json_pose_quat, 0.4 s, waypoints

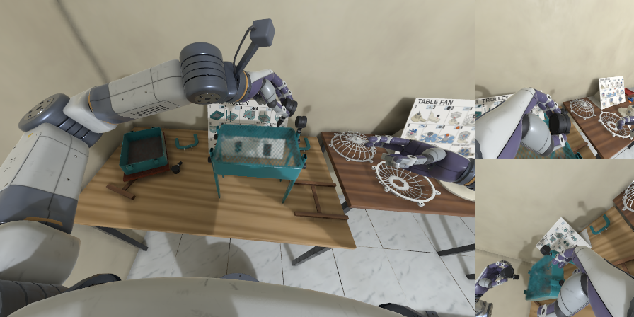R 425 -330 400, 0 100 0, 94 0 -34, 79, tips 15 0 124, 24 93 125, 6 94 126, -10 40 66, -22 39 60. L 495 -83 466, 2 -74 -67, -98 11 -14, 34, tips 14 -22 124, 24 -69 126, 5 -71 125, -10 -43 56, -22 -42 51. Base. Head 5 49. Camera 127 6 679, 65 5 -76, 8 -100 0
{"right": {"position": [0.425, -0.330, 0.400], "rotation": [0.579, -0.578, -0.406, -0.407], "gripper": 0.079, "thumb": [0.015, 0.000, 0.124], "index": [0.024, 0.093, 0.125], "middle": [0.006, 0.094, 0.126], "ring": [-0.010, 0.040, 0.066], "little": [-0.022, 0.039, 0.060]}, "left": {"position": [0.495, -0.083, 0.466], "rotation": [0.254, 0.588, -0.699, 0.317], "gripper": 0.034, "thumb": [0.014, -0.022, 0.124], "index": [0.024, -0.069, 0.126], "middle": [0.005, -0.071, 0.125], "ring": [-0.010, -0.043, 0.056], "little": [-0.022, -0.042, 0.051]}, "base": [0.000, 0.000, 0.000], "head": [0.082, 0.859]}

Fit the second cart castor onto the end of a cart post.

{"right": {"position": [0.424, -0.330, 0.400], "thumb": [0.015, -0.001, 0.124], "index": [0.024, 0.094, 0.125], "little": [-0.021, 0.039, 0.060]}, "left": {"position": [0.480, -0.162, 0.404], "rotation": [0.354, 0.613, -0.603, 0.369], "gripper": 0.019, "thumb": [0.019, -0.059, 0.111], "index": [0.021, -0.048, 0.119], "middle": [0.005, -0.054, 0.119], "little": [-0.021, -0.041, 0.051]}, "head": [0.083, 0.859]}
